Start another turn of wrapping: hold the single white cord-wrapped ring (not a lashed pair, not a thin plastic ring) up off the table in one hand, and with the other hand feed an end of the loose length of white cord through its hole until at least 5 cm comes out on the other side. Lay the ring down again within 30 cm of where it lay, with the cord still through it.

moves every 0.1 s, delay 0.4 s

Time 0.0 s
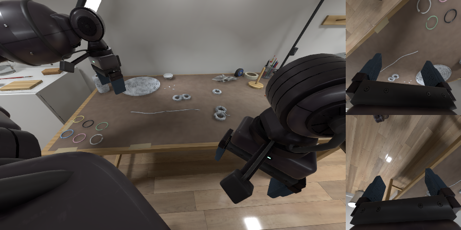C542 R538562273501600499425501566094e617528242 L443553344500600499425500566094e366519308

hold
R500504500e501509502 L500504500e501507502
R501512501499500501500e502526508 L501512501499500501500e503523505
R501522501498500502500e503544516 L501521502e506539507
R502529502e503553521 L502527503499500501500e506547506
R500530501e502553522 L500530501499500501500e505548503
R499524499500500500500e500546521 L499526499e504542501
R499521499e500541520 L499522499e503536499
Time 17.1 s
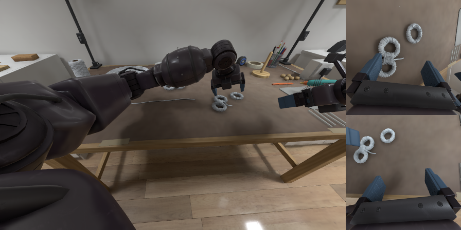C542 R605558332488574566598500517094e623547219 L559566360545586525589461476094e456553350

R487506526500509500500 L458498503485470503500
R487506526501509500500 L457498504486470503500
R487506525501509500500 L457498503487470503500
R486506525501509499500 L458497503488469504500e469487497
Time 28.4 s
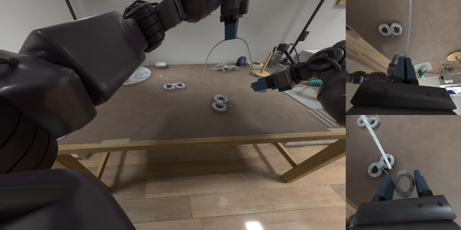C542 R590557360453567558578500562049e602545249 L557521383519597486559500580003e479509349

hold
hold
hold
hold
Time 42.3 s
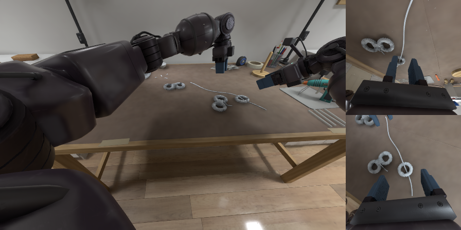C542 R594553359456571555578500563076e602540250 L559555388519597486559500581028e477526351

hold
hold
hold
hold
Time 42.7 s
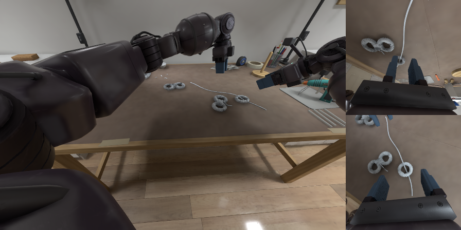C542 R594553359456571555578500563076e602540250 L559556388519597486559500581028e477526351

hold
hold
hold
hold
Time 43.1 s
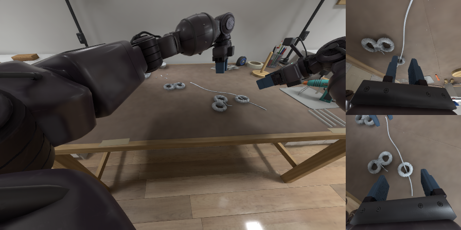C542 R594553359456571555578500563076e602540250 L559556388519597486559500581028e477526351

done
